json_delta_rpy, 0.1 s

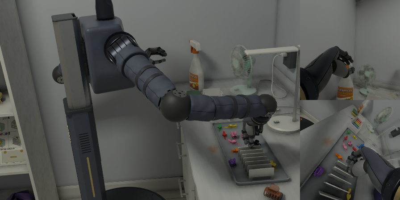R 457 -418 60, 0 0 -100, 25 97 0, 10, tips 15 34 124, 24 59 125, 6 59 125, -10 40 66, -22 39 59. L 354 242 231, 89 -43 -13, -32 -40 -86, 15, tips 15 -32 124, 21 -62 125, 4 -62 125, -13 -62 121, -28 -64 109. Base. Camera -164 -1438 753, 23 89 -39, 96 -28 -8

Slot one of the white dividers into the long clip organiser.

{"right": {"position": {"x": -0.1, "y": 0.0, "z": -3.9}}}
